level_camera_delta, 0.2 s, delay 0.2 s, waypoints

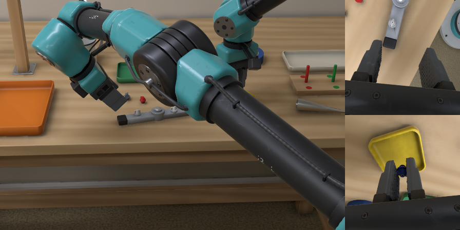R 159 686 1283, 0 100 -1, -87 0 -49, 14. L -135 654 1154, 58 78 23, 37 1 -93, 57. Camera 746, 0 52 85, 100 0 0

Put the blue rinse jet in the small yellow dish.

R507510502500501500486 L499501500499499501500
